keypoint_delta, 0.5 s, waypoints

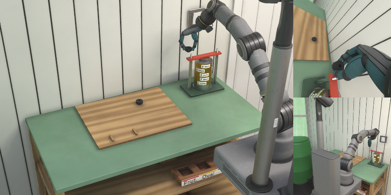R 177 855 1775, 1 100 -1, -95 1 30, 24, tips 12 20 104, 17 57 105, 4 56 105. Base. Camera 1096, 0 53 85, 100 1 0

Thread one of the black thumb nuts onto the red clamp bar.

R517519529485501508512500497t501512497i500491498m500496499 B500500500
